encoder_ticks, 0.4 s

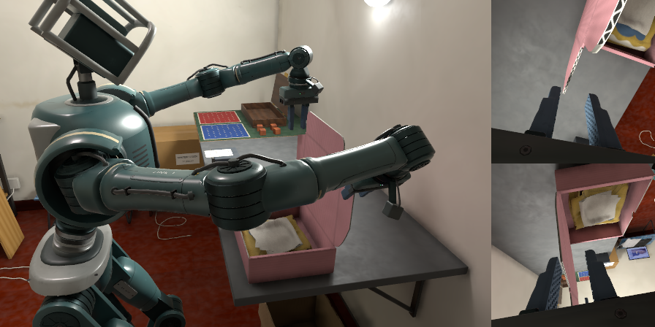R joints 103 42 -99 56 -40 86 -80, 578 -233 291, -3 67 -74, -100 -6 -2, 30. L joints 101 21 -79 53 89 -108 -53, 593 186 310, 0 1 -100, -100 -7 0, 30. Torso joints 391. Base. Camera 202 -875 666, 19 90 -40, 98 -21 0
3218,2526,917,2681,1590,3031,1133,30,3198,2286,1145,2647,3061,821,1442,30,391,0,0,2048

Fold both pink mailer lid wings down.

3199,2503,924,2640,1607,3007,1167,30,3201,2250,1141,2571,3049,828,1336,30,391,0,0,2048
